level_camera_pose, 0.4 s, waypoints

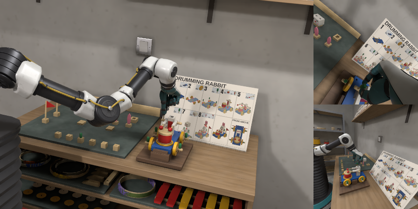R 81 513 1446, -1 100 -7, 31 7 95, 2, tips 15 33 124, 16 57 126, 6 44 72, -10 40 64, -22 39 58. Base. Camera 690, 3 32 95, 100 -9 0
R520628611499600493531507595002t500500500i500500500m500500500r500500500l500500500 B500500500

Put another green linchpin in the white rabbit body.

R521629612499600493531508595000t500502499i500498499m500500501
